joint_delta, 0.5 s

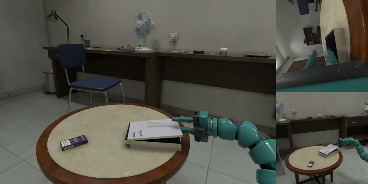R joints 27 11 -3 27 65 -30 46, 732 -161 534, 69 71 -16, -2 -21 -98, 34. Torso joints 106. Camera 220 160 852, 91 -28 -30, -28 -96 3

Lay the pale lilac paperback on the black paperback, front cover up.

R477509526504494490521499
